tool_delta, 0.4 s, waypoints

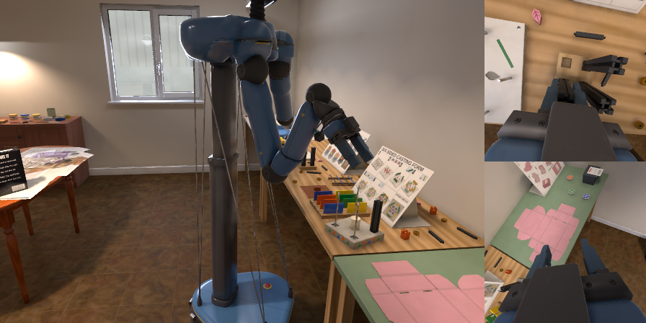R 330 266 830, 47 71 -53, -75 0 -66, 60. L 422 608 2089, 34 94 2, 6 0 -100, 28. Base. Camera 1523, 0 31 95, 100 -1 0

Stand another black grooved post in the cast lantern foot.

R500500500 L588509369500500505484 B500500500
